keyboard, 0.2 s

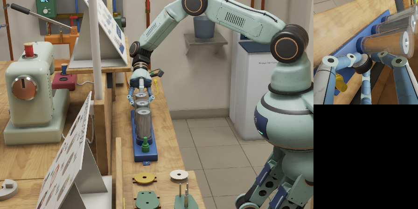R -74 690 1737, 2 63 -78, -81 -45 -38, 23, tips 0 -19 145, 17 11 146, -17 10 146. Base. Camera 747, -1 37 93, 100 2 0

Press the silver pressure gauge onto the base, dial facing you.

> r12 w14 z2 thumb 0 -4 0 index 2 2 0 middle -4 2 0
